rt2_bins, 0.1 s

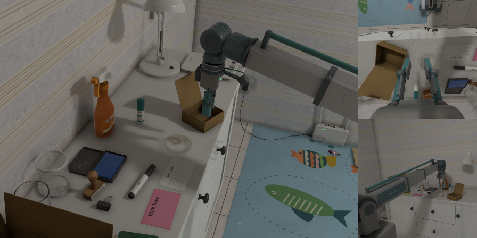R 842 -178 933, -1 0 -100, 0 100 0, 32. Camera 655 843 1619, 21 -79 -58, -95 -30 6

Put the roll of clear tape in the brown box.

0 140 136 119 128 128 128 171
